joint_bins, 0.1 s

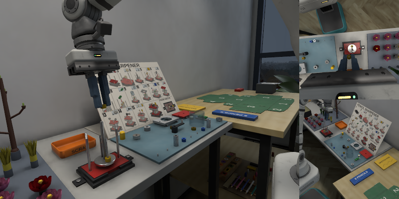R joints -19 23 94 7 75 27, 518 188 165, -22 4 -97, 17 98 0, 12. Torso joints 390. Camera 184 458 245, 57 -80 -19, -82 -58 -5

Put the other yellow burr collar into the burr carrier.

127 131 129 128 123 129 0 128
